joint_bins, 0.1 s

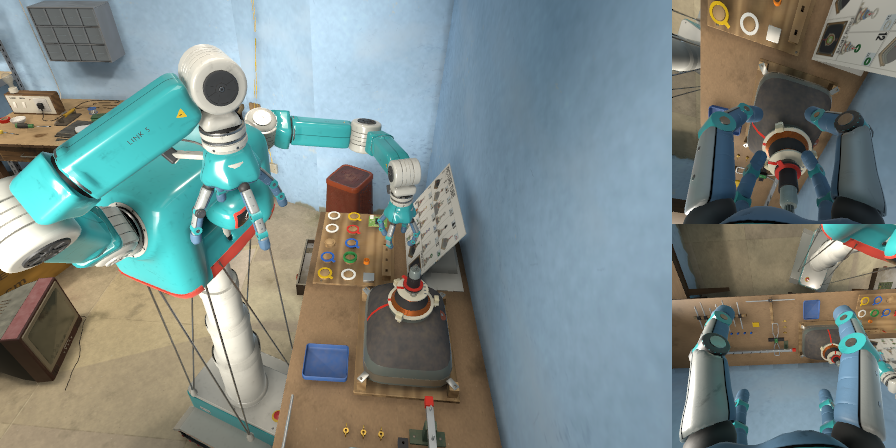R joints 133 68 -86 87 133 -114 -7, 365 -245 1418, 0 1 -100, 48 88 1, 126, tips 0 -73 123, 72 0 123, 0 72 123, -72 0 123. L joints 68 49 -55 93 -99 99 136, 495 226 1048, 0 0 -100, 15 99 0, 63, tips 0 38 123, 38 0 123, 0 -38 123, -38 0 123. Torso joints 536. Base. Camera 706 -630 1806, -33 70 -63, 91 42 -1

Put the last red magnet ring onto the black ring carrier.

128 128 128 128 128 128 128 255 128 128 128 128 128 128 128 128 128 128 128 128 116 140 129 142 127 122 120 128 128 128 128 128 128 128 128 128 128 128 128 128 128 128 128 128
